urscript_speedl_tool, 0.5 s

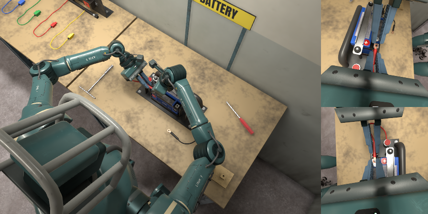R -55 953 496, -40 89 22, 46 -1 89, 9. L -93 975 523, 56 71 -43, -61 0 -79, 9. Base. Camera 1861, -3 92 39, 100 4 0

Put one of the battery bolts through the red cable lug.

speedl(in_tool([0.008, -0.001, 0.020, 0.00, 0.00, 0.00]), a=5) # right
rq_move(255) # right
speedl(in_tool([0.000, 0.000, 0.000, 0.00, 0.00, 0.00]), a=5) # left
rq_move(255) # left
set_base([0.000, 0.000, 0.000])
